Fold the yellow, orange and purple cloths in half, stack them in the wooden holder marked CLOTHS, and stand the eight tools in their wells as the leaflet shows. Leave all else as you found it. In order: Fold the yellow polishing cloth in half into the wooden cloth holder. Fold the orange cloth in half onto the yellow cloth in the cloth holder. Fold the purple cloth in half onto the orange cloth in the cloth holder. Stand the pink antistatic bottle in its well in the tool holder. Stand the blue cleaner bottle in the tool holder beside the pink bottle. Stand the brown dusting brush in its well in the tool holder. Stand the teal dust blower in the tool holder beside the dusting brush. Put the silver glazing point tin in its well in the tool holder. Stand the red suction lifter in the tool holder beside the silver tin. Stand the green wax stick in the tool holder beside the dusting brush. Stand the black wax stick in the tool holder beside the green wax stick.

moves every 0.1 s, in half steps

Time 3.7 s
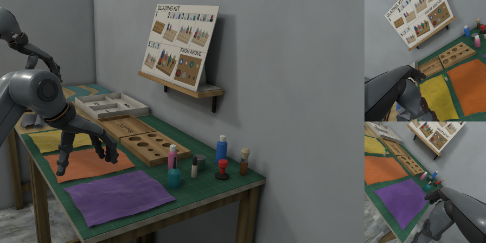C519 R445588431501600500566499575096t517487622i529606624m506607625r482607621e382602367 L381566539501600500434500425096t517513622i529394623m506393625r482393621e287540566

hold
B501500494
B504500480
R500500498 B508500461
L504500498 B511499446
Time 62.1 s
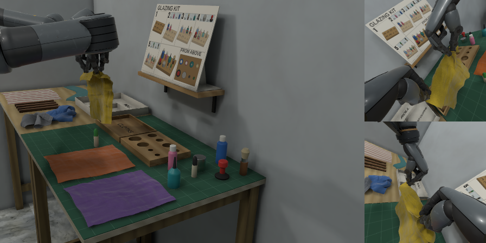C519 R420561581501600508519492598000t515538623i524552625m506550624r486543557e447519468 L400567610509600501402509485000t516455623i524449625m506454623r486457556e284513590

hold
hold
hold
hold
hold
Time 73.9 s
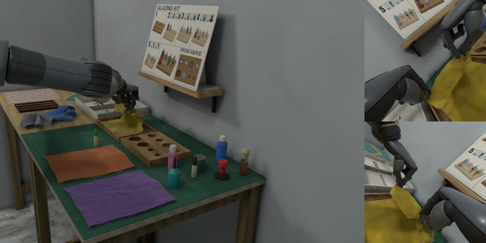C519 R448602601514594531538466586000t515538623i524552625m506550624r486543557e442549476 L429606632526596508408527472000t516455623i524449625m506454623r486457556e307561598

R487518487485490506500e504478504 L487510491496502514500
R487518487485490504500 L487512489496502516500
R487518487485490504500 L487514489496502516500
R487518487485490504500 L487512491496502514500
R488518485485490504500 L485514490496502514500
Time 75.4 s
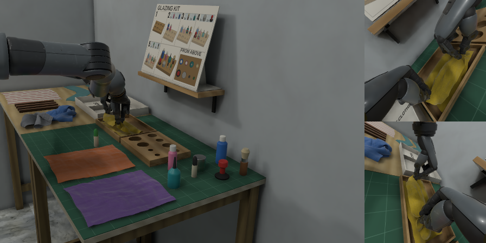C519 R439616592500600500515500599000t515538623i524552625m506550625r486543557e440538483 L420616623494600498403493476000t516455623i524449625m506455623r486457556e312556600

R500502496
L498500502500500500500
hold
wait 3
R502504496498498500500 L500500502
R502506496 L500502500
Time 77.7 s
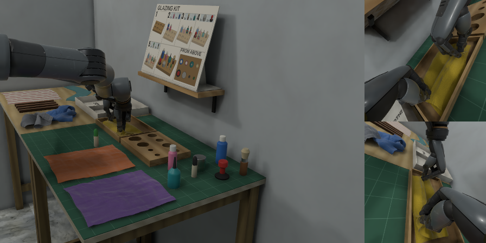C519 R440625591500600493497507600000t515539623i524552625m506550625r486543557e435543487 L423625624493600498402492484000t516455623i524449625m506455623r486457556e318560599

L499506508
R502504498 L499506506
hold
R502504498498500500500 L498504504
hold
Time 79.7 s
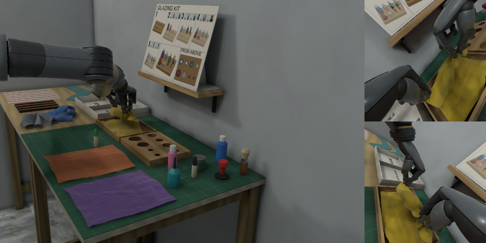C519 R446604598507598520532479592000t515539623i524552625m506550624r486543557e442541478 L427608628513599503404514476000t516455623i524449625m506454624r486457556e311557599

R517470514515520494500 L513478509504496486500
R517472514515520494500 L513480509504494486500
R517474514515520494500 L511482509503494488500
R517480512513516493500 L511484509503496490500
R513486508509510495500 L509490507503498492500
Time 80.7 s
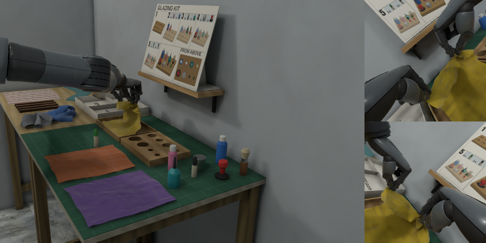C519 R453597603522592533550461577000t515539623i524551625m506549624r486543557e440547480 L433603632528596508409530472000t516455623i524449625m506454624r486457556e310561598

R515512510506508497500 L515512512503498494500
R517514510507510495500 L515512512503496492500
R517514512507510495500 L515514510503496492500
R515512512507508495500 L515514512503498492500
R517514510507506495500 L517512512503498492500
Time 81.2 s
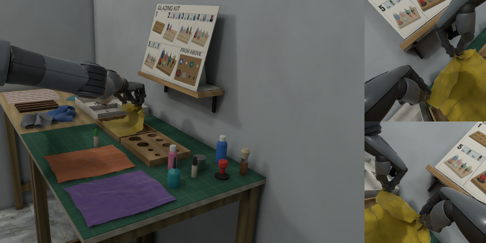C519 R458600607528589536554454571000t516539623i524551625m506549624r486543557e436553483 L437607635534593512412536470000t516455623i524449625m506454624r486457556e314566596

R517514510505506494500 L517514510503498492500
R515514510504506496500 L517514510503498494500
R515514510506506497500 L515514510503498494500
R513514508505504494500 L515514510503498494500
R513512508504504496500 L513514509503498494500
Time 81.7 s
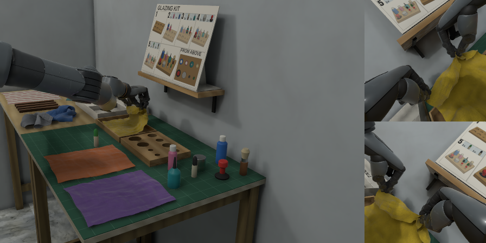C519 R462604609533586538556449566000t516539623i524551625m506549624r486543557e431557486 L442610638539591514414542469000t516455623i524449625m506454624r486457556e318571593

R509508505 L511510505
R506506505502502498500 L506506503
L502502500500500498500
hold
hold
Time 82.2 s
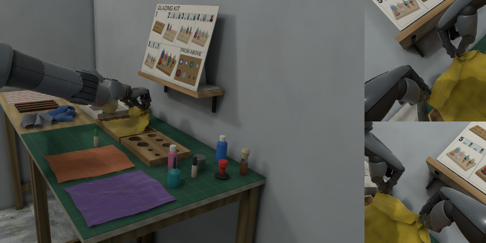C519 R464605611535585540556447564000t516539623i524551625m506549624r486543557e429559488 L444612639541590515416544469000t516455623i524449625m506454624r486457556e320573592

L500498500
hold
hold
R498500498500498500500 L498500500500500502500
R496500496498498502500e510490497 L496500500
R495500493496496504500 L494498495500500504500
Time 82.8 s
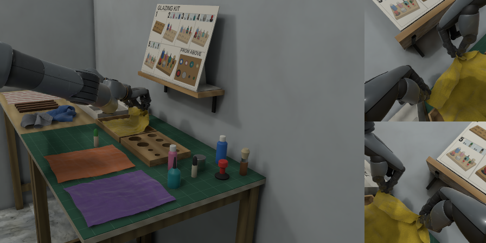C519 R463606610534585539556448565000t516539623i524551625m506549624r486543557e430558487 L443612639541590515415543469000t516455623i524449625m506454624r486457556e320572593

R491498493494494503500 L493498493497500508500
R485500490493492507500 L491498493497502510500
R483502486491490509500 L489500493497502512500
R481502486489488509500 L487500491495502511500e494472513
R481504486487486509500 L485500488494502513500
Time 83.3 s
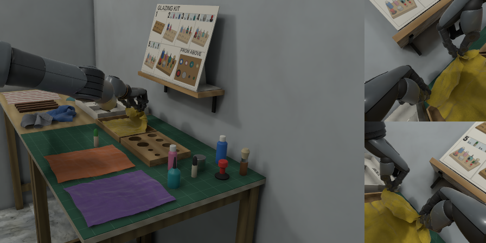C519 R459606607525590535553457573000t516539623i524551625m506549624r486543557e435555484 L440612637533594511411535469000t516455623i524449625m506454624r486457556e319568595

R481504486487486509500 L485500490496502514500
R481506486489486507500 L485500490496502514500
R481508486487486507500 L485502490494502515500
R483506486487484509500 L487502491494502515500
R483506486487484509500 L487502489494504515500
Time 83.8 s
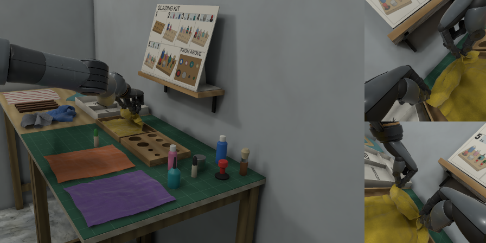C519 R454608603514595527545469584000t515539623i524551625m506549624r486543557e438549482 L436613634520598506407521470000t516455623i524449625m506454624r486457556e318562598

R483510486487484507500 L485504488496504516500
R481510486485482506500 L485504490496504518500
R483512486485482506500 L485506490494504517500
R485512486485482504500 L487506489494504515500
R483514486487482505500e499468510 L487508489496504516500
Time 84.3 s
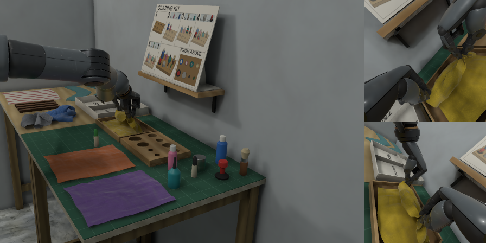C519 R449611599505599516531483593000t515539623i524551625m506549624r486543557e440542482 L432615631505600501404505473000t516455623i524449625m506454624r486457556e320559599

R483514486487482505500 L487508489496506516500
R485514488485484504500 L487508489496506516500
R485516488486484502500 L487510491496504516500
R485516488488484503500 L489510491496504514500
R485518488488488503500 L491510491499504512500
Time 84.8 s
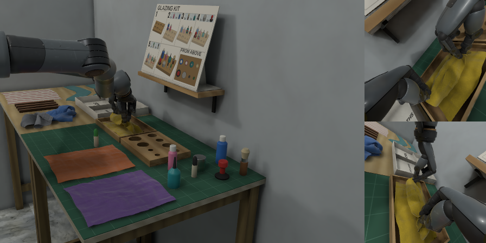C519 R444616596501600505516495599000t515539623i524551625m506549625r486543557e438536486 L428617628491600498403491477000t516455623i524449625m506455624r486457556e323557599

R487516491488488501500 L491510491499502510500
R491512491490490501500 L493508493497502508500
R493510493494492501500 L494506495497502508500
R494508495496496502500 L496504498
R498504498496498500500 L498504498
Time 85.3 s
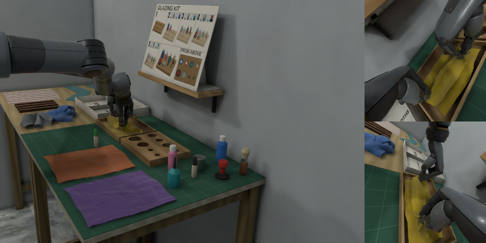C519 R442619594499600497508503600000t515539623i524551625m506550625r486543557e436537488 L426619626484599496404483480000t516455623i524449625m506455624r486457556e324557599

R500502498
hold
hold
hold
R496502496500502500500 L498502500502496500500
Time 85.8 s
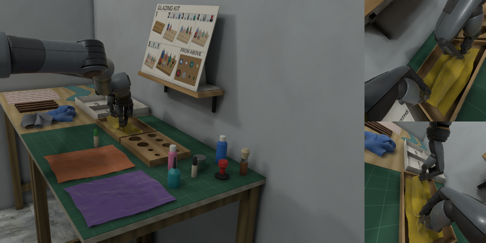C519 R442620593500600496508504600000t515539623i524551625m506550625r486543557e436537488 L426620626484599496404483479000t516455623i524449625m506455624r486457556e324558599

R494506495502504500500 L494506497502492498500
R493510493502506500500e502492500 L490510497503490494500
R493512491502510500500 L490512497503488490500
R495512493502510498500 L492514497503488490500
R496516496502508498500 L496516500503488488500
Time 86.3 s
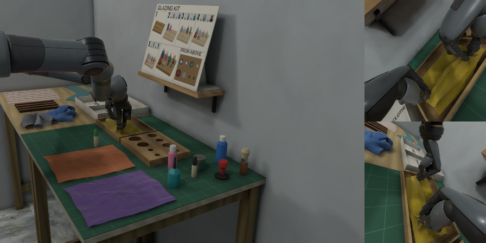C519 R440623592500600498515502599000t515539623i524551625m506550625r486543557e437536487 L424623625491600497405490469000t516455623i524449625m506454624r486457556e319559599

R500518496504508500500 L498518500504490486500e478508498
R500516496504506500500 L498518500506490487500
R500512496504504498500 L500514498505494489500
R498510498 L500510498503496490500
R498506500502502500500 L500506498501498494500
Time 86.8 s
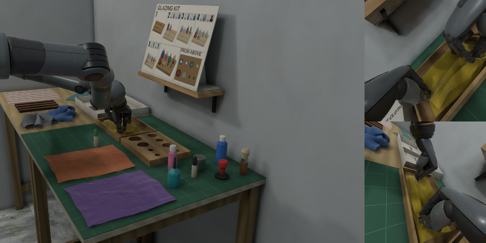C519 R440626591501600501519499598000t515539623i524551625m506549625r486543557e438540485 L424627625501600501407501463000t516454623i524449625m506455624r486457556e314562598

hold
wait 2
Rt506532484i499483492m500485490r500500501 Lt506469483i499518492m500511492r500500501
R502500500t503510496i500501499m500503498r500498504 Lt502495496i500499499m500491499r500501504
Rt501483501i502518501m500521500r500497507 Lt501525501i502475501m500471502r500503507
Rt501473502i503527500m500526501r500499506 Lt500536501i503471500m500463502r500501506
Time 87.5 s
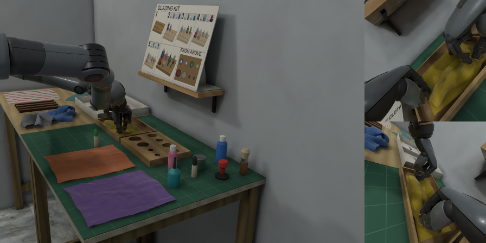C519 R440626591500600501520499598008t517535622i525560625m506560624r487540562e438540485 L424627625502600500407502463008t517463623i525438626m506439624r487460561e314563598

Rt501469501i503527499m500524500r500500506 Lt500534502i503472499m500470502r500500506
Rt500483500i502516499m500515500r500500504 Lt500521499i502476496m500484499r500500504
Rt500492499i501505499 Lt500509499i502483496
Rm500503500 Li501490498
R498500498i500499500 Li500502501r500500501
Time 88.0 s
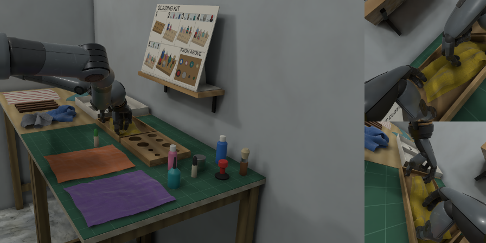C519 R441626591500600501520499598050t517513623i527580624m506580624r487540566e438540485 L425627625501600500407502463064t517492623i528407622m506415624r487460566e314563597

Li499507502
Li499507502
hold
L500500500
R500502498t501496501 Li500501500
L500500500i500501500
hold
Li500501500
R500502498t501497500
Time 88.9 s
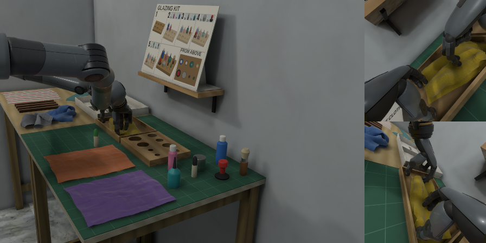C519 R441626591500600501519499598051t517513624i527580625m506580624r487540566e438540485 L425627625502600500407502463061t517492623i527415625m506415624r487460567e314563597

hold
L500500500
R500502498
hold
R500502498t501498500
hold
R500502498 L500502500
hold
R502502498t501497500
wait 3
R500496500 L500496500
R500490500t500497500 L500488500i500501501
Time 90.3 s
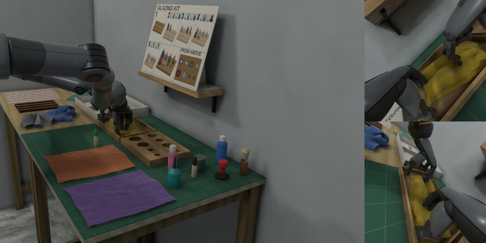C519 R441626591500600501520499598050t517513624i527580625m506580624r487540566e438540485 L425627625502600500407502463060t517492623i527415625m506415624r487460567e314563597

R500478500 L502476500
R500468500 L500468500i500500501
R500466500t500499500e504474498 L500468498i500500499
R500470498500502500500t499501500e505476494 L500470498i500499499
R504476496500508500500t499502500e507486493 L500474500500500498500
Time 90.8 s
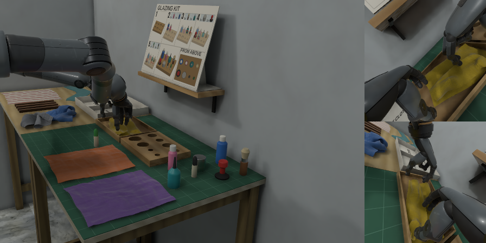C519 R441619591500600501520498598053t517511624i527580625m506580624r487540566e439535484 L425620625502600501407502463060t517492623i527416625m506415624r487460567e313560599

R504478496502512500500e507488493 L500476502
R505478494502516498500 L498480502500500498500
R507478495504522498500 L500478502502500496500
R507486493504526498500 L498484500502500496500
R509486491504530498500 L498484502502500496500
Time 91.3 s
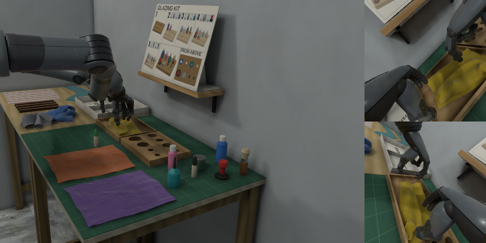C519 R443614589502600504537496593051t516513624i527580625m506580624r487540566e441534481 L425614625504600502407505463061t517492623i527415624m506415624r487460567e311557599

R509488491504532496500 L498490502500500496500
R507490491504530496500 L498494502500500496500
R505496492502524498500 L498496502502500496500
R505500494502516498500 L498498502
L498498502500500498500
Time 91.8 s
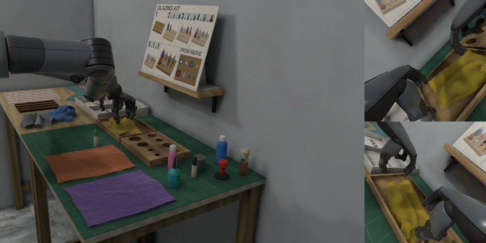C519 R445612587505600507558492581051t516513624i527580625m506580624r487540566e442536479 L424612626508600503408508463061t517492623i527415624m506415624r487460567e309557599

R500500500500502500500
L500500500
hold
Rt500503500i500497500m500498500 Lt500496500i500503500m500503500
R504500500t500505500i500495500m500495500e498490504 L504500500t500494500i499509500m500508500
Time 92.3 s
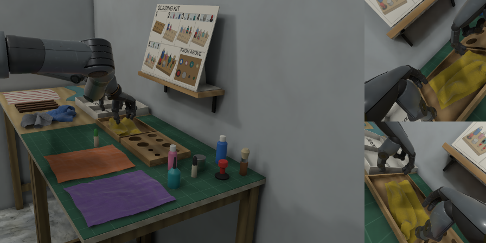C519 R445612587505600507559492580049t516514624i526579625m506580624r487540566e442536480 L424612626508600503408509463058t517490623i527416624m506416624r487460567e309557599

R508500503500504500500e497494506 L510500501500502500500i499507500m500510500
R511500505500508500500t500501500i500499500m500500501 L516500502500504500500t500495500i500505500m500505500e516506502
R515502506498510500500t501508499i500496500m500497500r500500499 L524502503500504502500t500496500i500504500m500504500e524502501
R523498509498512500500t500501500i500499500m500498500r500500501 L532498504500506502500t500496500
R527506507498514502500t500505500i500497500m500496499r500500499 L534504502500506502500t500496500
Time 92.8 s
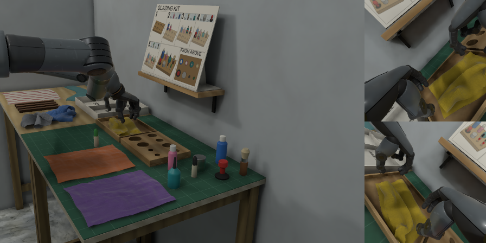C519 R449612589505600505566493575038t517520623i526574625m506575625r487540567e440535482 L430612627507600503406508467042t517483623i526425625m506425624r487460567e315558599

R527504509500514502500t500498500i500501500m500499500r500500501 L534502504500506500500m500502500
R525504509500514500500t500499500 L532506504500506500500t501491499i500505499m500505499r500500498
R519504508500512500500i500501500m500501500 L528506503500506502500t500499500i500501500m500501500r500501500
R517504506498512500500 L526506501500506502500i500499500m500498500r500501500
R516506504498510500500 L520506500500506502500r500500501
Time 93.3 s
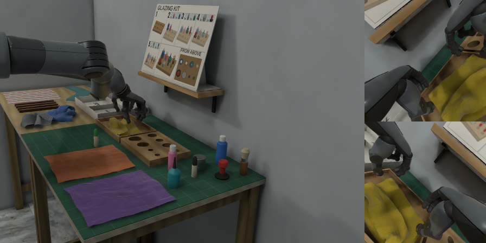C519 R455613591505600504575494566039t517519623i526575625m506574624r487540567e437538486 L438614628506600502404506472037t517480623i526426624m506426624r487460567e324559599

R512506503500508502500 L516508500
R508508501500508502500 L510510499500504500500
R506510499498508500500 L508510497500504500500
R502516498498506500500 L504514496500502502500
R502522498500504502500 L502520496500502504500
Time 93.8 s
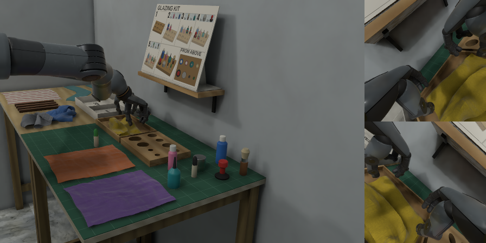C519 R457617591504600502579496561039t517519623i526575625m506575624r487540567e435541488 L441618627504600501403505475039t517481623i526425624m506425624r487460567e328560598

R500528498500504502500 L500526498
R502528498 L500528498
R500528500500502500500 L500528498500502500500
R498526500 L500526498
R498522500 L500522500500500500500
